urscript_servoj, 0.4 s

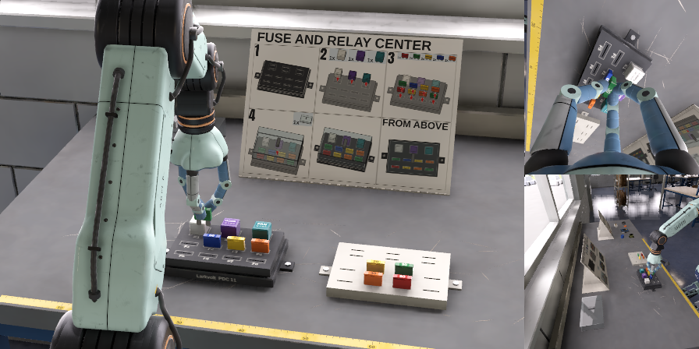R joints -15 20 94 -4 56 10, 476 126 107, 0 -1 -100, 99 12 0, 3, tips 0 -13 146, 5 6 145, -5 5 145. Torso joints 172. Base. Camera -665 -417 844, 82 31 -47, 34 -94 -3
servoj([-0.2621, 0.3454, 1.6369, -0.0696, 0.9738, 0.1726])
rq_move(250)
set_thumb([0.000, -0.013, 0.146])
set_index([0.005, 0.006, 0.145])
set_middle([-0.005, 0.005, 0.145])
set_torso([0.172])
set_base([0.000, 0.000, 0.0000])

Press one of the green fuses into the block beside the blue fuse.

servoj([-0.3118, 0.3989, 1.6533, -0.0762, 0.9056, 0.2288])
rq_move(214)
set_thumb([0.000, 0.012, 0.131])
set_index([-0.020, -0.012, 0.122])
set_middle([0.020, -0.012, 0.122])
